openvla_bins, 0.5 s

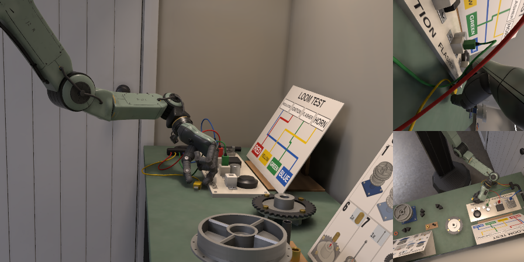R 4 136 1337, -16 83 -54, 98 8 -16, 15, tips 20 33 149, 20 80 150, 8 53 89, -13 48 79. Base. Camera 431, 5 -98 -20

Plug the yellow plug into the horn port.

128 133 129 127 128 129 32 128 128 128 128 128 128 128 128 128 128 128 128 128 128 128
